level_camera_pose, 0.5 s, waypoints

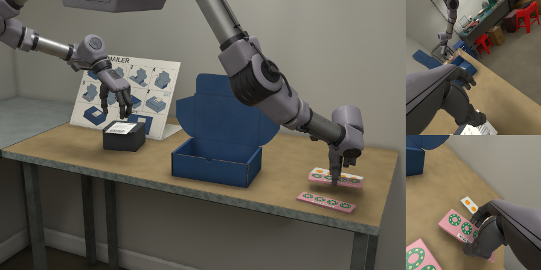R 382 573 1340, 0 100 0, 25 0 97, 45, tips 15 17 124, 23 77 125, 5 77 125, -12 41 57, -27 38 53. L -278 459 1582, 1 100 -1, -82 1 58, 66, tips 15 -7 125, 24 -87 125, 5 -87 126, -11 -40 66, -27 -38 59. Base. Camera 1415, 0 32 95, 100 -1 0
R595643585500600500525500597045t500500500i500500500m500500500r500500500l500500500 L430615645501600499418501558066t500500500i500500500m500500500r500500500l500500500 B500500500

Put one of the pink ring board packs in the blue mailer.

R572628592500600500519500598031t501514498i499494499m500493498r500501499l500501498
